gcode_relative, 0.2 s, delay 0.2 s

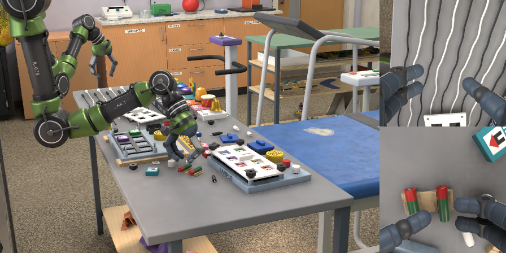R 468 -362 831, 0 1 -100, -54 84 0, 24, tips 0 -21 129, 12 20 131, -12 20 131. L 376 546 930, 0 0 -100, 99 14 0, 46, tips 0 32 145, 12 -31 147, -12 -31 147. Base. Camera 69 -1721 1387, 28 91 -30, 95 -30 -3

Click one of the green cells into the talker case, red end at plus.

T1 G91 G1 X-0.1 Y0.3 Z-7.4 A0.0 B0.1 C-0.2 S24.1
T2 G91 G1 X0.0 Y0.0 Z0.0 A0.0 B0.0 C0.0 S45.6
